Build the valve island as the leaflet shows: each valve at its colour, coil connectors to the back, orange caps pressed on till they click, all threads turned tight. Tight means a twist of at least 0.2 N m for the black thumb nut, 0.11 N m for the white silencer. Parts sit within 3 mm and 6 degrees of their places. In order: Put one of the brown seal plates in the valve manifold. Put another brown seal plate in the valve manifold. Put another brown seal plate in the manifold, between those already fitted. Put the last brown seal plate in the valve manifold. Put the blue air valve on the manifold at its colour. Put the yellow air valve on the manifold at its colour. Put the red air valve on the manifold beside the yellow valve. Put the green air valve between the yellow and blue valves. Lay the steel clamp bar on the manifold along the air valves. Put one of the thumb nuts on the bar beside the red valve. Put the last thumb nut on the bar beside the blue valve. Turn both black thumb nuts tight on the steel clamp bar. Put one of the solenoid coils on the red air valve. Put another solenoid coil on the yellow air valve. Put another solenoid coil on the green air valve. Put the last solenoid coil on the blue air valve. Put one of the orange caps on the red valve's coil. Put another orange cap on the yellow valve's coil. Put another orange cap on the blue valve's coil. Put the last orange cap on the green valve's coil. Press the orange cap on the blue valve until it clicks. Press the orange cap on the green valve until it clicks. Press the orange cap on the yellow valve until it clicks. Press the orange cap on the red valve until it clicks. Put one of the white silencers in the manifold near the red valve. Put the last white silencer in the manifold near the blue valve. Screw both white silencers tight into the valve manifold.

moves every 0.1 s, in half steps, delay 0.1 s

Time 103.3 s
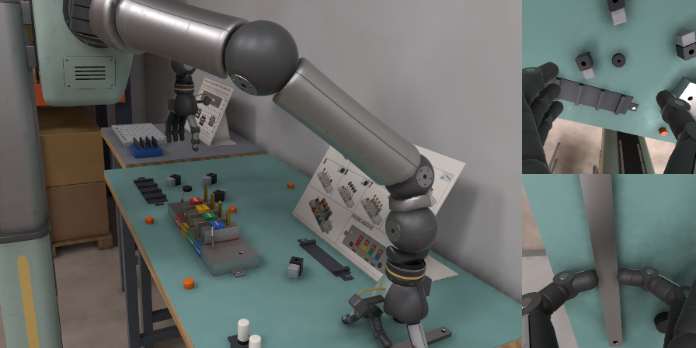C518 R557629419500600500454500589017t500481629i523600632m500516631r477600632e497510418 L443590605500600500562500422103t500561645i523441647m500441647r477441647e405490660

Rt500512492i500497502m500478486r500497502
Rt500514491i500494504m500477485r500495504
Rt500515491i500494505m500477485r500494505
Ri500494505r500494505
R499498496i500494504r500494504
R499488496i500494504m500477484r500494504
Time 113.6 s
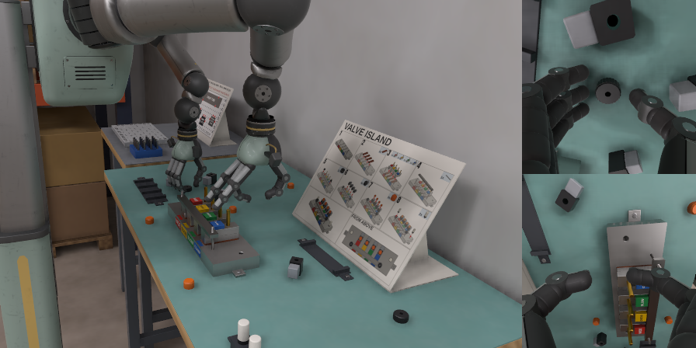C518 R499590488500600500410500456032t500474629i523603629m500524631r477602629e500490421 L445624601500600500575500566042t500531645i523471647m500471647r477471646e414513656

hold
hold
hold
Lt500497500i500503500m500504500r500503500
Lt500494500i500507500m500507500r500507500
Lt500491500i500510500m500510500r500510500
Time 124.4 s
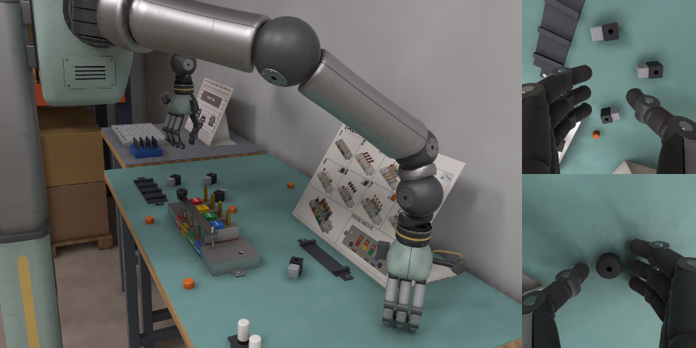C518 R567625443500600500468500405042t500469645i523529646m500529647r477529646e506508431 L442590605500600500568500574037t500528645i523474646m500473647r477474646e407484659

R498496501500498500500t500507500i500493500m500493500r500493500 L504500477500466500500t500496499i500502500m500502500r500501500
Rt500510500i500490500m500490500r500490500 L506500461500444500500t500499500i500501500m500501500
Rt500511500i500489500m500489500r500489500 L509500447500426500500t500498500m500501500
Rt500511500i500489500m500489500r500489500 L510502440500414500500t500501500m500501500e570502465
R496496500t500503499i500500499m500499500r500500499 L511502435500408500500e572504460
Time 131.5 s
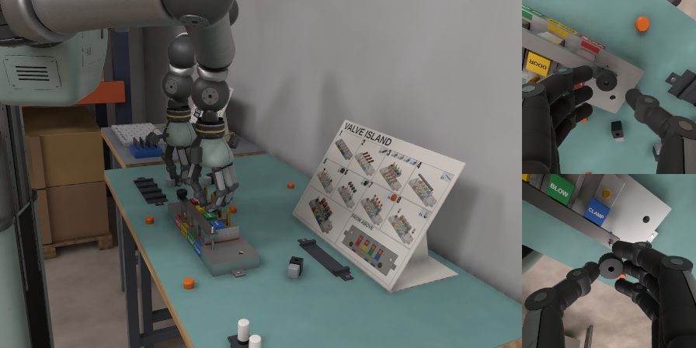C518 R473593490500600500590500456022t500481645i523512645m500522647r477512645e475488424 L449597542500600500424500565034t500527645i523475646m500475646r477475646e468494605

R501526502499466498500 L503516501500472500500
R501526502499466498500 L498520501500484500500
R499524503500468500500 L496522501499494498500
R498522501500482500500 L498518501
R498518501 L498514501
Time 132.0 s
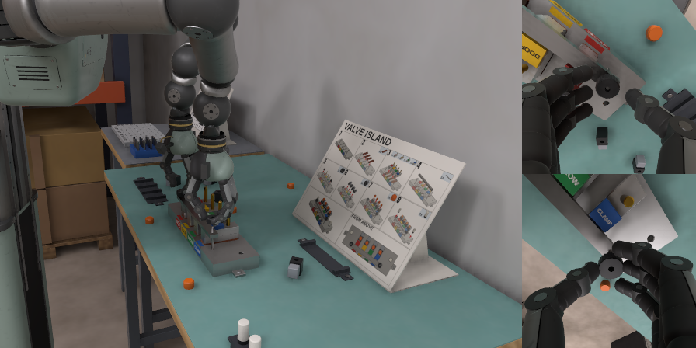C518 R473601491500600500599500486022t500481645i523512645m500522647r477512645e476492426 L450602543500600500412500548034t500527645i523475646m500475646r477475646e468500605

R498514501 L497508499
R498514501
R497512499
R497506499
R497502499
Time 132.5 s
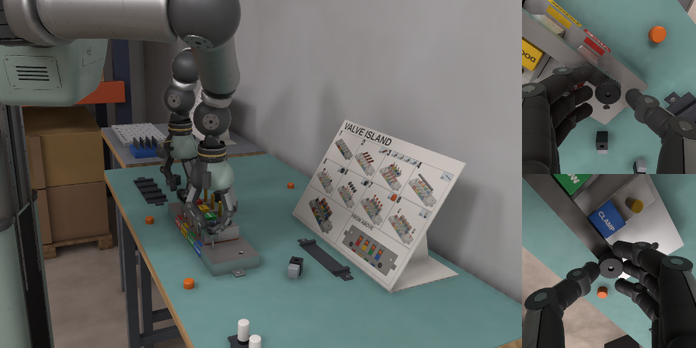C518 R473605491500600500599500488022t500481645i523512645m500521647r477512645e476495427 L450605542500600500412501548034t500527645i523475646m500475646r477475646e468501605

R497502499500500500500
L498500501
hold
Lt500499500i500501500m500501500
Lt500496500i500505500m500505500r500504500
L498498501500502500500t500492500i500508500m500508500r500508500
R497502499500502500500 Lt500490500i500510500m500511500r500510500
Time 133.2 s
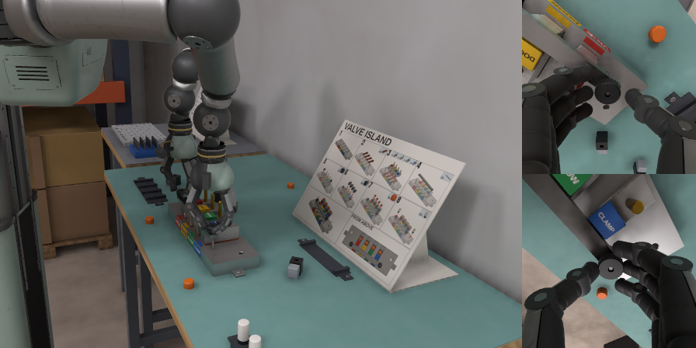C518 R473606491500600500599500488022t500481645i523512645m500521646r477512645e476496427 L450605543501600500412501548032t500526645i523476646m500476646r477476646e468502605

R497502499500506500500 L497498499500504500500t500489500i500510500m500499500r500511500
R497502499500510500500 L497498499500510500500t500499499i500499500m500502499r500498500
R497502499500522500500 L498500501500522500500t500497497i500498499m500505497r500497499
R497502499500560500500 L500500500500558500500t500494496i500499499m500509497r500498499e503484497
R497502499501598502500 L500500500500596500500i500501499m500508498
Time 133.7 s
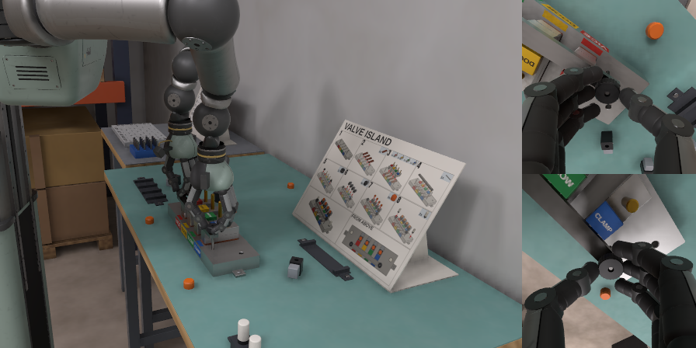C518 R473606491501600501598500479022t500481645i523512645m500521646r477512645e476496427 L450605543500600500418501557025t500520645i523484646m500478647r477483646e468501605

R497502499501618502500e498516494 L498498501500614500500t500492497i500503499m500509498r500503499
R497500499500620500500 L500498500500614500500t500492498
R497500499498620501500 L500498500500616500500r500502500e504480488
R497502499501618502500 L500498500500614500500t500493498
R497502499500620500500 L499500498500616500500t500493498m500510497
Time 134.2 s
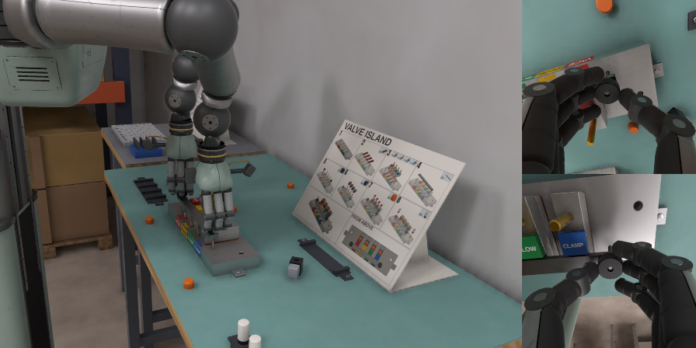C518 R474606491500600500533500406022t500481645i523512645m500521646r477512645e476500425 L450605543500600500504500600023t500518644i523486645m500478647r477485645e468496603

R497500499500618500500 L497500499500614500500i500501500m500511497r500501500e502484488
R499500498500620500500 L497498499500618500500
R499500498501620502500e499504496 L497500499500616500500
R499500498501620502500e502488506 L497500499500616500500
R499500498500620500500 L497500499502616499500
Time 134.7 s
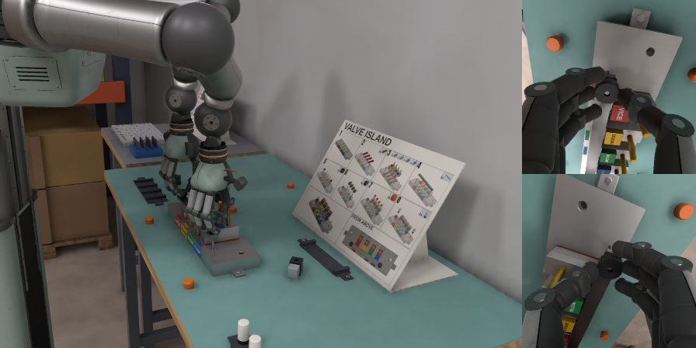C518 R474606491500600501429501429022t500481645i523512645m500521646r477512645e475504424 L450605542500600499591500542022t500518644i523487645m500479647r477486645e469491600

R497500497500620500500 L497500499502616499500e503478481
R499500496500620500500e500500500 L498500501500616500500
R499500496500616500500e503486503 L498500501500614500500
R497500497498618501500 L496498501500616500500
R497500497501620502500 L496500501500616500500e500480485
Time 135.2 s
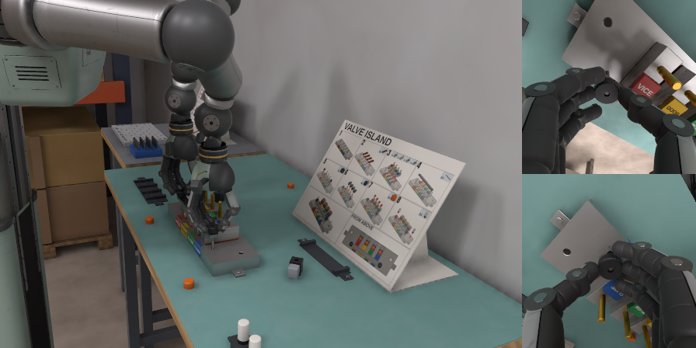C518 R474606491501600501406500533022t500481645i523512645m500521646r477512645e475503424 L450605542501600500579499439022t500518644i523487645m500478647r477486645e469486595

R497500497501618502500e500496500 L498500501501616502500e500494496
R497500497500620500500e501490504 L498500501500618500500e499506509
R497498497500616500500 L497500503500614500500
R495498498500618500500e499510496 L499500503500614500500e500498496
R495500498500618500500e502492506 L498500501500614500500e499508509
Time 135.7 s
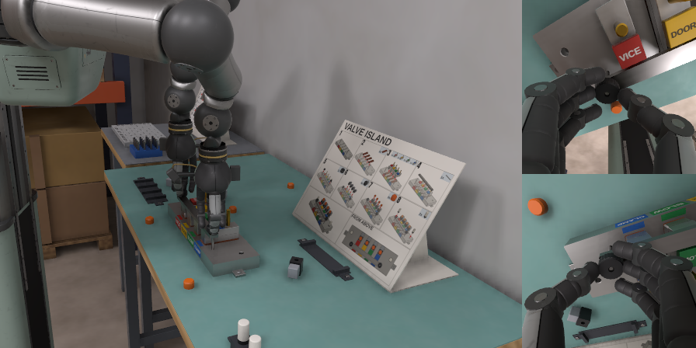C518 R474606491500600501490499599023t500481645i523512645m500521646r477512645e474504423 L450605542500600500481500402022t500519644i523487645m500479647r477486645e470484593

R496500500500618500500 L498500501500616500500
R496498500501618502500e498506501 L499500503500616500500
R497498499501616502500 L498500501500614500500
R497498499500610500500 L498500501500608500500
R497500499500570500500 L498500501500570500500
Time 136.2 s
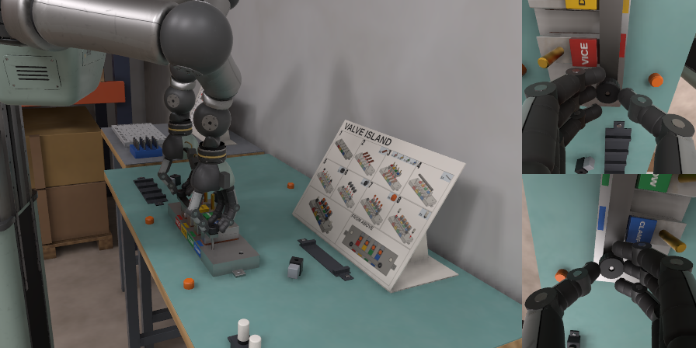C518 R473606491500600501585500553023t500482645i523512645m500522647r477512645e474505423 L449605542500600500404500471022t500519644i523487645m500479647r477486645e470482592

R497498499500526500500
hold
Lt500495499i500499501m500509498r500499501
Rt500505499m500489497 Lt500496499m500507498r500499500
R497500499498496501500t500502499m500496499 Lt500498500i500501500m500502500r500500499
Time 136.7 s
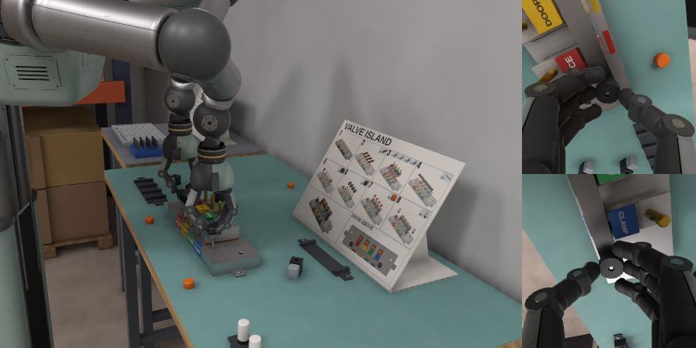C518 R473606491500600501597500524023t500482645i523512645m500522647r477512645e474507422 L449605542500600500400500501023t500519644i523487645m500479647r477486646e469481591

R497500499498488501500t500500499m500501500 L498500501500490500500t500500499i500501500m500499500r500500499
R499498496500448500500t500499500i500501500r500501500e502488506 L499500498500448500500t500501500i500500499
R499498498500404500500i500502500m500501500r500502500 L499500498499406498500i500498500r500499501
R498498501500386500500t500498500 L499500498499388498500t500501500i500498500m500499500r500498501e500516517
R499498503500382500500t500497500i500504500m500502500r500504500 L498500501500384500500t500503500i500496500m500497500r500496501
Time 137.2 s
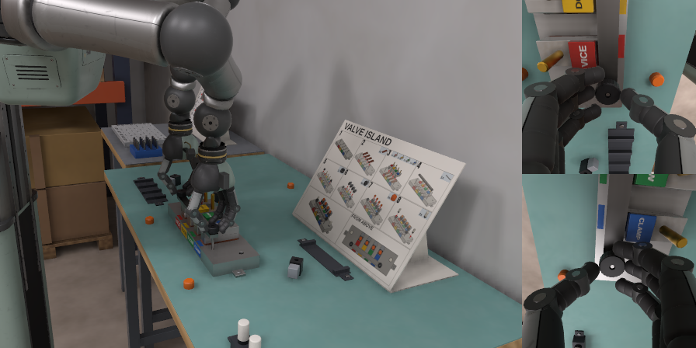C518 R474606490500600500574500567026t500480645i523514645m500525647r477514645e474505423 L450605542500600500411500455026t500521644i523486645m500477647r477485645e470483593

R499498503499380498500t500494500i500508501m500505500r500508501e506480504 L498498501500382500500t500506500i500492501m500496500r500493501
R499498503499382498500t500494500i500509501r500509501 L498498501500382500500i500491501m500498499r500492501
R499498503500382500500i500507501m500502500r500507501 L500500500500382500500t500503500
R501498502500382500500i500505501m500499500e503480507 L500500500502382499500e500520511
R501498502500382500500m500498500r500503501 L500500500502384499500i500498500r500498500
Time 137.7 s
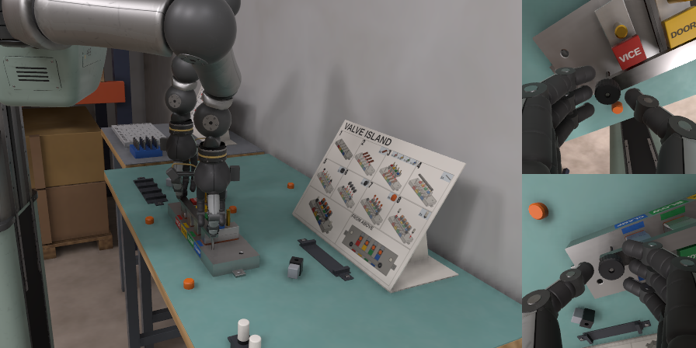C518 R474606490500600500472500596037t500474645i523523646m500529647r477523646e475501424 L450605542500600500501500400034t500526645i523477646m500475647r477477646e469488598

R500498500500382500500m500497500 L498498501499382498500
R498498501500384500500e504482509 L499498503499384498500e497516514
R499496503499382498500m500498500 L499500503500382500500
R497498503499382498500 L498500501500382500500
R497500503500382500500e505480513 L497500503502384499500e497520508
